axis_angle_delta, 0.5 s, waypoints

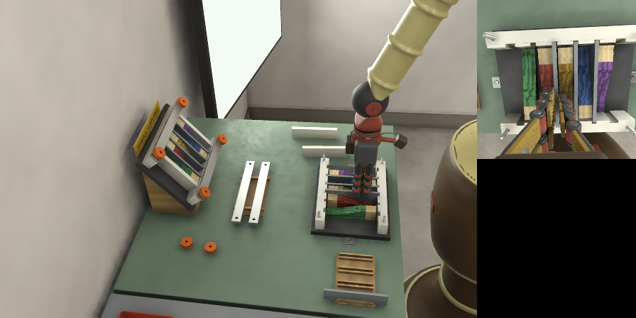R 399 90 66, 0 1 -100, 1 -100 -1, 5. Base. Camera 451 1081 1022, 20 -73 -65, -98 -19 -8

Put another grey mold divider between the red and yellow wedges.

position: 0.0 0.0 -0.9; rotation: -1.00 0.07 0.06 0.7; gripper: 0.1
